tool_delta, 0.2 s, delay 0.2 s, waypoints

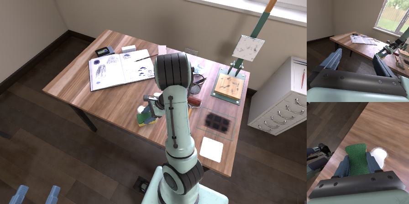R -42 747 373, -59 79 -16, -26 0 97, 49. L -351 548 23, 3 16 99, 100 -6 -2, 94. Camera 1525, 0 85 53, 100 0 0

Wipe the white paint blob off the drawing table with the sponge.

R498560501500500499498 L500500500
